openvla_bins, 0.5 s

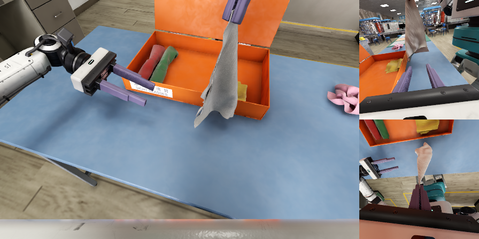R 79 -154 241, -26 82 51, 84 45 -30, 2. L -91 -71 454, 91 41 10, -29 78 -55, 49. Base. Head 0 55. Camera 460, 0 -57 -82

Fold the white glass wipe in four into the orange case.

128 130 127 120 159 193 1 128 128 128 128 128 128 98 128 128 128 128 128
